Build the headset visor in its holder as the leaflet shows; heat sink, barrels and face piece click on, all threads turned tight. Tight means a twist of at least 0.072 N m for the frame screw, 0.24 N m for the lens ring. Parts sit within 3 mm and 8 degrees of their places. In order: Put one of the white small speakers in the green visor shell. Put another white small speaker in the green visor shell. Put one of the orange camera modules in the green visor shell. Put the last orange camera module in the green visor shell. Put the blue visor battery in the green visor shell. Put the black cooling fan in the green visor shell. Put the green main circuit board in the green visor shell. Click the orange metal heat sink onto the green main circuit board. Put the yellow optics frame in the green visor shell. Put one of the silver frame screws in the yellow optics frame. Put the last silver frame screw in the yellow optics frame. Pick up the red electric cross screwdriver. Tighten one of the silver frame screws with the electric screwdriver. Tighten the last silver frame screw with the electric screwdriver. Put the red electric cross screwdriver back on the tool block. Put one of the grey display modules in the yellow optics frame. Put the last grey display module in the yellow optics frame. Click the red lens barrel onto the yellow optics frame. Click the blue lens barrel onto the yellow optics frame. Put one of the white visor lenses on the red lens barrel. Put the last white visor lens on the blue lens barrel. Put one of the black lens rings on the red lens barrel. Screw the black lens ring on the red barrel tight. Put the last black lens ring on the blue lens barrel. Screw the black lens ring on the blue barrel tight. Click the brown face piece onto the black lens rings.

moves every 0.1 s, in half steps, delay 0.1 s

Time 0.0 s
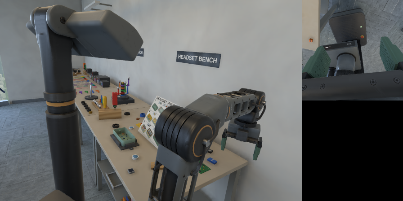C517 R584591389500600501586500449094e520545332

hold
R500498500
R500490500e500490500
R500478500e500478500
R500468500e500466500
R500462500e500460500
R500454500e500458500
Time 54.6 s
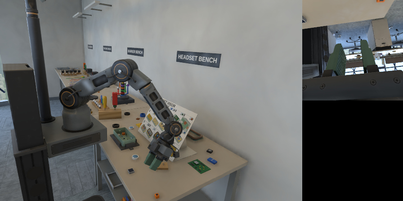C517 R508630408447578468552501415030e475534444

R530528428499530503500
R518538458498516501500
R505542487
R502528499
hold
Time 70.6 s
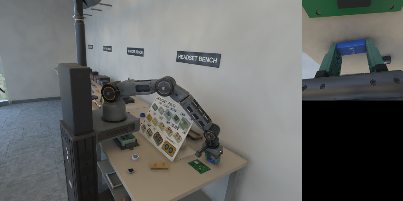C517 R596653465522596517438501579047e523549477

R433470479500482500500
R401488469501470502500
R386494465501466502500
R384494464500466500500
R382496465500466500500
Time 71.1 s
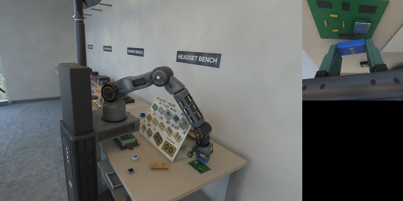C517 R573648458518596521422501563047e513533470

R385498463501466502500
R401508469501470502500
R423520477499476503500
R456530487499486503500
R485532496500496500515
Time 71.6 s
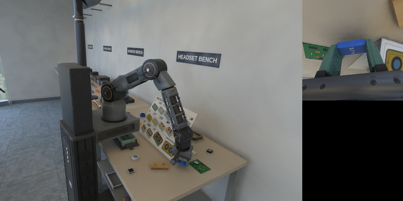C517 R548650450512596525408501540047e506529462

R499522498
hold
hold
hold
hold
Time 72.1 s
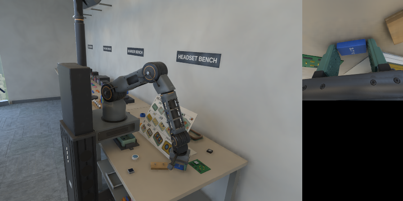C517 R547654449512596525408501540062e507531461

hold
hold
R500474500
R500444500500498500500
R498416501498490501500
R498404501496478502480
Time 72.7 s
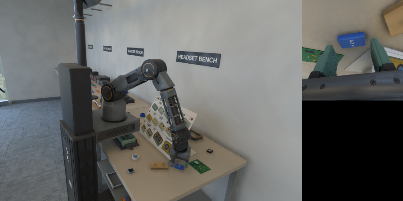C517 R547645449511596525408501538062e503523464

R498424501491454504500
R496456500486430504500
R496486497486418502500
R498500496487416500500
R501506497487418495500
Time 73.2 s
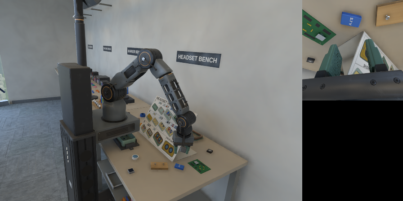C517 R546632449498599517402501482042e501517470

R501506497486418493500
R499506498488418493500
R502508499489420492500
R502518499491430491500
R502530499494444492500
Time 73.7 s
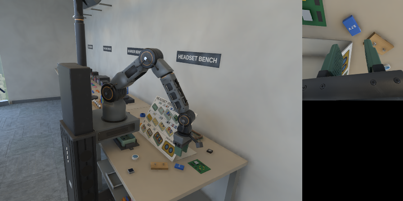C517 R546634449498600502443500418042e502516473

R501538502497468495500
R501538502
R500524500
hold
R500500500500500500500
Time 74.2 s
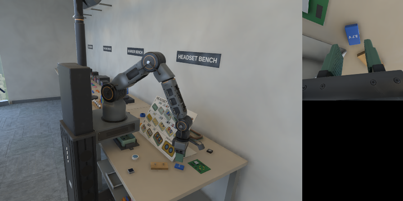C517 R547642449501600500460500408042e505520471

hold
hold
R499518498
R499536498500498500500
R499542498
R500540500
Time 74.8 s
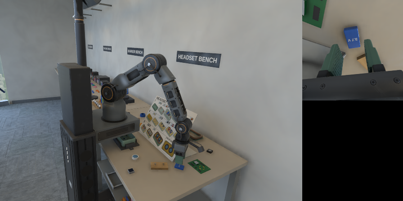C517 R547647449501600500461500408042e508525469

R500536500
R500528500
R500514500
R500504500
hold
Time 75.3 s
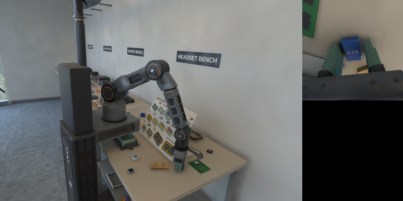C517 R546654449501600500461500408042e510529468

hold
R500500500500500500482
hold
hold
hold
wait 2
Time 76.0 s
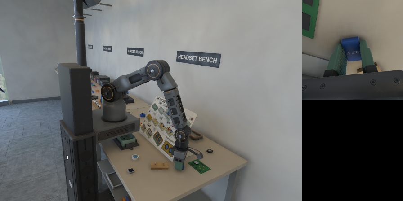C517 R546654449501600500461500408027e510529468

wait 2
R500484500
R500468500
R500464500
R498470501
R500484500
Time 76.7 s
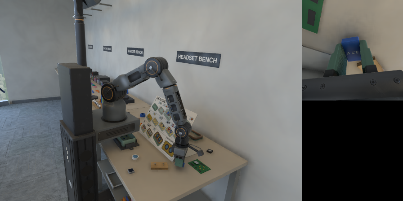C517 R546648449501600500461500408027e508524470

R500494500
hold
hold
hold
B494500500
B482500500
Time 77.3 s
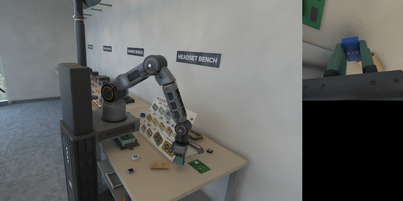C517 R546647448501600500461500408027e507524469

B470500500
B459500500
B450500499
B444500499
B439500499
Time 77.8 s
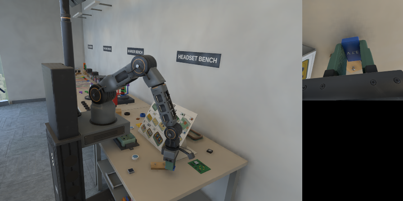C517 R527647433501600500461500408027e488524454

B436500500
B437500500
B441500500
B447500500
B454500500
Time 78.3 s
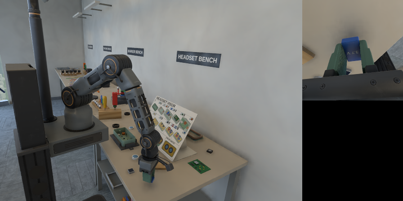C517 R503647414501600500461500408027e467524437

B463500500
B475500499
B488500500
hold
hold
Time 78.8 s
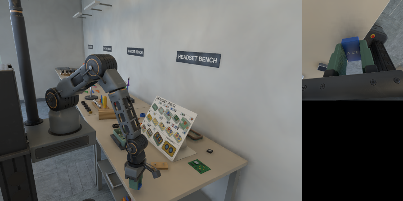C517 R492647405501600500461500408027e453524426

hold
hold
R496478511500498500500
R493460528500494500500
R483464563500484500500
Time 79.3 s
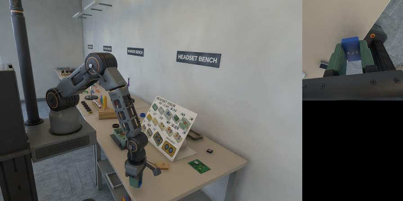C517 R491642408501600500463500407027e451520429

R474478594503478501500
R471484608503474501500
R470484611503474501500
R469484612503474501500
R469484612504472503500
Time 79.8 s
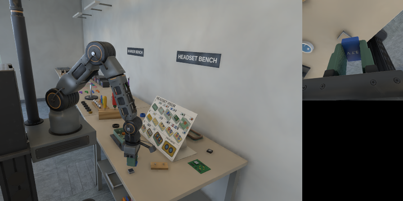C517 R484637436500600501486501401027e448510445

R469484612504472503500
R470484611504474500500
R470484611504474500500
R470484611504474503500
R470484611504474503500
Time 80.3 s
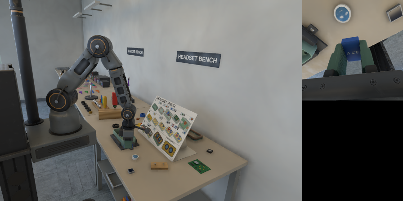C517 R475633467498600503511503401027e443504462

R470484611503472501500
R469484612503472501500
R470484611504474503500
R470484611504474503500
R472486610503474501500
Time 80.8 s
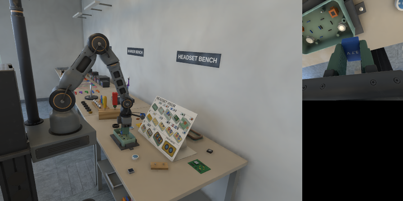C517 R466628498496600504536505407027e435502478

R475502602501476502500
R478524585502480504500
R486544560504486503500
R492556535503492501500
R499558516
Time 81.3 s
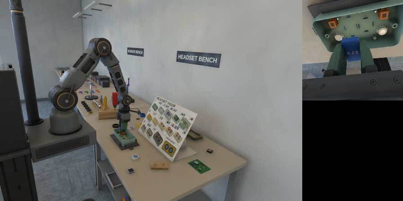C517 R461636517494600504551507414027e436509492

R501554506
R501548502
R500540500
R500522500
hold
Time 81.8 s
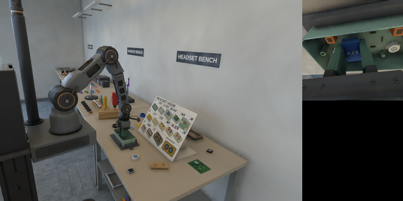C517 R461648518494600504551507414027e442518497

hold
R500506500500498500500
R500514500
R500514500
hold
R502504499499500498500
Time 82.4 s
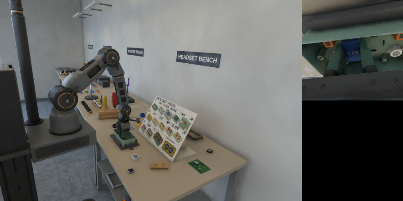C517 R461650518494600504552507415027e443520498

hold
R502502499498500496500
R500504500497500493500
R498504501496500491500
R498502501497500493500
